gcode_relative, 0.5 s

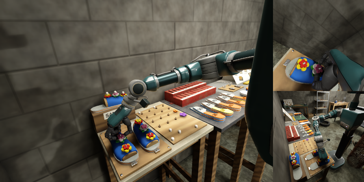R 475 196 73, 0 0 -100, 2 100 0, 20, tips 16 23 106, 17 71 107, 6 44 68, -10 41 60, -21 40 55. Base. Camera 39 289 419, 87 -38 -32, -42 -90 -10

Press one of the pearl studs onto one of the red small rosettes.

G91 G1 X0.9 Y-0.5 Z0.5 A-0.2 B-0.3 C-14.0 S16.3
